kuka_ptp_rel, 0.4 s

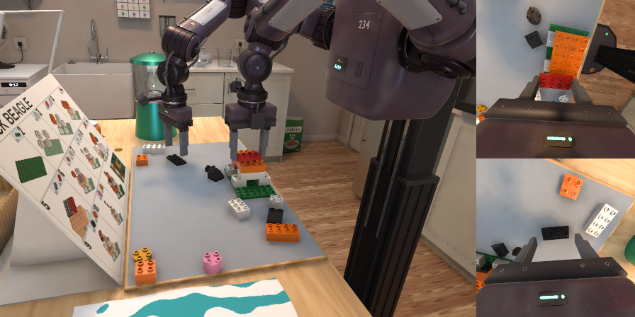R joints 108 27 -126 87 -63 17 -55, 539 -174 55, 0 0 -100, 39 -92 0, 76. L joints 115 14 -115 114 -64 15 102, 385 17 104, 0 0 -100, -100 -9 0, 63. Torso joints 783. Base. Camera 614 698 410, -26 -87 -41, -96 27 5

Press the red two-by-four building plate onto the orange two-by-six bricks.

R: PTP_REL {A1 -0.05, A2 -0.11, A3 -0.16, A4 -0.07, A5 0.10, A6 -0.23, A7 -0.10}
L: PTP_REL {A1 -0.98, A2 -2.27, A3 0.25, A4 0.98, A5 0.48, A6 -1.64, A7 -1.10}
L: GRIP(52.9)
